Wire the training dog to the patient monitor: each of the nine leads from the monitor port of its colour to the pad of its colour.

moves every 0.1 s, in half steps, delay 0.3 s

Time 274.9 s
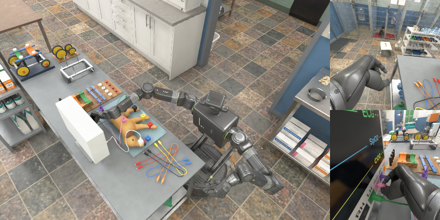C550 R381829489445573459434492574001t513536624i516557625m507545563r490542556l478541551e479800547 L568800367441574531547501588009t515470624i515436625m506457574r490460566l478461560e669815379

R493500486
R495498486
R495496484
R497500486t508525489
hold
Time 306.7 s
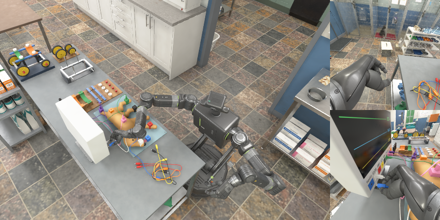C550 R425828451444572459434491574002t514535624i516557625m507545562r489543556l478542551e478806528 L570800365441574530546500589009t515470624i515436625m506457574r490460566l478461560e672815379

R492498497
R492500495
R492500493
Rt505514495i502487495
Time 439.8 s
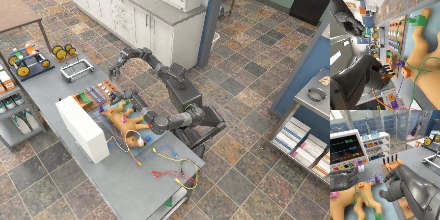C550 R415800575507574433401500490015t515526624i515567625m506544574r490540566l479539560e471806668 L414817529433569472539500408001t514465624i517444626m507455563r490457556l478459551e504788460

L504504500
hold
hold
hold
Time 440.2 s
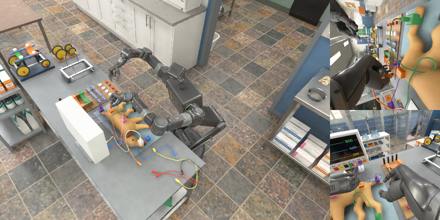C550 R415801575507574433401500490015t515526624i515567625m506544574r490540566l479539560e471806668 L414822529433568472539500408001t514465624i517444626m507455563r490457556l478459551e503790460

L502502498508500501500
L500506498516500501500
L500510498520500501500
L500510498518502501500
L502510498512502501500
L504508500
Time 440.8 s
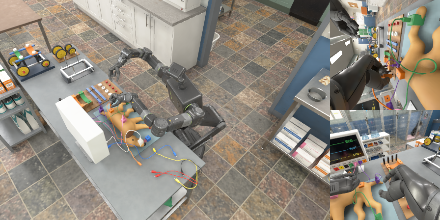C550 R415800575507574433401500490015t515526624i515567625m506544574r490540566l479539560e471806668 L413823529432569475539505408001t514465624i517444626m507455563r490457556l478459551e504793458

L504508500
L502510500
L502510498
L502510496
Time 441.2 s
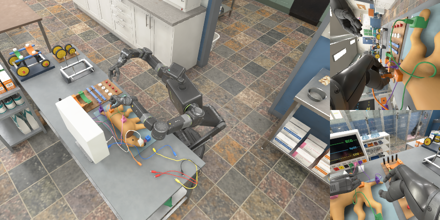C550 R415800575507574433401500490015t515526624i515567625m506544574r490540566l479539560e471806668 L413825529432571482538513409001t514465624i517444626m507455563r490457556l478459551e504797456

hold
hold
hold
L500508496t505473489i505529485
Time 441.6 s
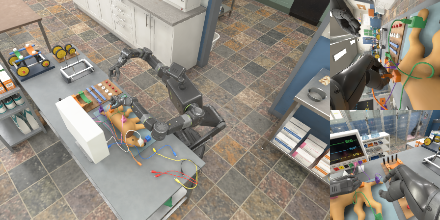C550 R415800575507574433401500490015t515526624i515567625m506544574r490540566l479539560e471806668 L413827529432571482538513409000t514465624i516444626m507455563r490457556l478459551e504798455

L502510494i505530485
L502512494
L501514492t506473489
L499516492
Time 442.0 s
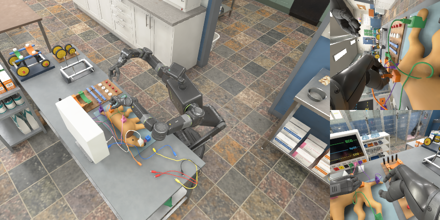C550 R415800575507574433401500490015t515526624i515567625m506544574r490540566l479539560e471806668 L413827529432571482538513408000t513465623i516444626m507455563r490457556l478459551e504798455

L499518490500498498500
L499518490
L501518490
L499516490
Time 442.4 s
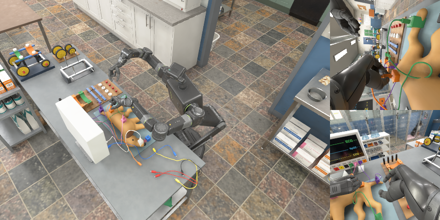C550 R415800575507574433401500490015t515526624i515567625m506544574r490540566l479539560e471806668 L413828529431570482538514408000t513464624i516443626m507455563r490457556l478459551e504799455

L497514492
L498512494
L502512496e498496504
L504512496
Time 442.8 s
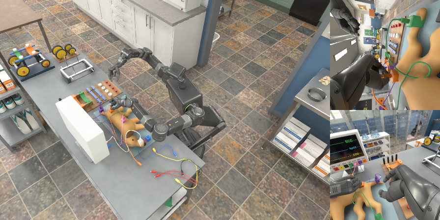C550 R415801575507574433401500490015t515526624i515567625m506544574r490540566l479539560e471806667 L413829529431570482538514409000t513464623i516443626m507455563r490457556l478459551e504800454

hold
L504512494
L501510492
hold
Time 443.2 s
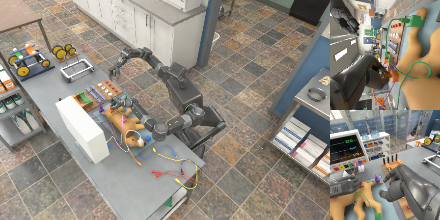C550 R415800575507574433401500490015t515526624i515567625m506544574r490540566l479539560e471806667 L413829529431570482538514409000t513464623i516443626m507455563r490457556l478459551e504799455

hold
L502504496
L502498498
L502494498
L504494498
L504494498
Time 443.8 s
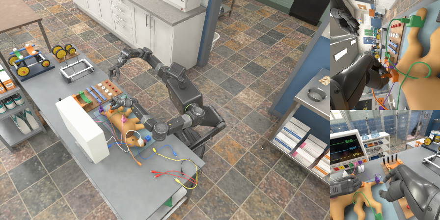C550 R415800575507574433401500490015t515526624i515567625m506544574r490540566l479539560e471806668 L413829529431571482538514409000t513464623i516443626m507455563r490457556l478459551e504799455

hold
hold
R485512483502494502500t500503500i500498500 L504496498t503486496i502516494
R466528468506488502500t501509498i501492498m500500499r500500499l500501499 L506492500t499500500i500501500
R455542459508484501500t500503499i500497499m500500501r499500500l500501500 L522466507504498500500t500501500i500499500
